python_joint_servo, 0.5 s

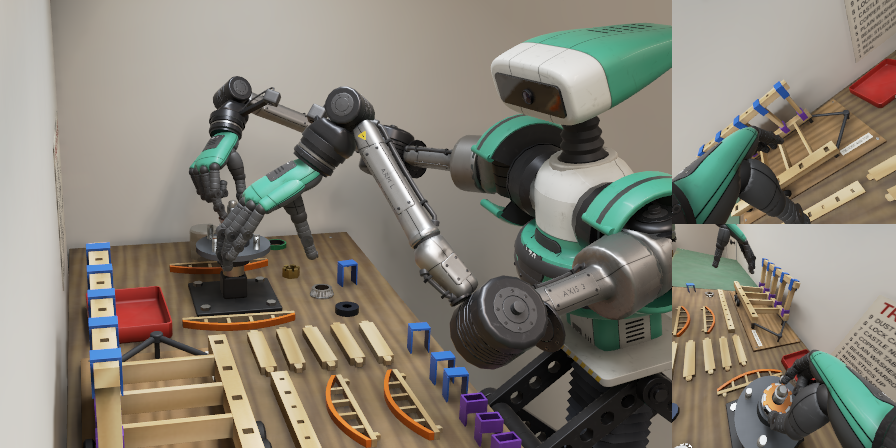R joints 87 58 -50 71 109 -89 -23, 567 -313 1031, -22 27 -94, 72 69 3, 26, tips 15 18 124, 15 76 126, 7 44 74, -9 40 64, -21 39 58. L joints 87 22 -39 95 42 -111 41, 583 110 1095, 0 0 -100, -100 0 0, 96, tips 15 12 123, 21 -106 124, 4 -106 125, -13 -107 122, -28 -104 102. Torso joints 193. Base. Camera 819 1328 1541, -25 -92 -31, -97 25 2
right.servo_j([1.520, 1.006, -0.875, 1.238, 1.900, -1.557, -0.393])
right.gripper.move(0.026)
right.move_thumb(0.015, 0.018, 0.124)
right.move_index(0.015, 0.076, 0.126)
right.move_middle(0.007, 0.044, 0.074)
right.move_ring(-0.009, 0.040, 0.064)
right.move_little(-0.021, 0.039, 0.058)
left.servo_j([1.512, 0.389, -0.676, 1.654, 0.732, -1.945, 0.713])
left.gripper.move(0.096)
left.move_thumb(0.015, 0.012, 0.123)
left.move_index(0.021, -0.106, 0.124)
left.move_middle(0.004, -0.106, 0.125)
left.move_ring(-0.013, -0.107, 0.122)
left.move_little(-0.028, -0.104, 0.102)
torso.move(0.193)
base.move(0.000, 0.000, 0.000)

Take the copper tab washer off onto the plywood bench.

right.servo_j([1.505, 1.008, -0.875, 1.244, 1.900, -1.546, -0.398])
right.move_index(0.015, 0.075, 0.126)
right.move_middle(0.007, 0.044, 0.075)
right.move_ring(-0.009, 0.040, 0.065)
right.move_little(-0.021, 0.039, 0.059)
left.servo_j([1.512, 0.388, -0.676, 1.652, 0.732, -1.944, 0.712])
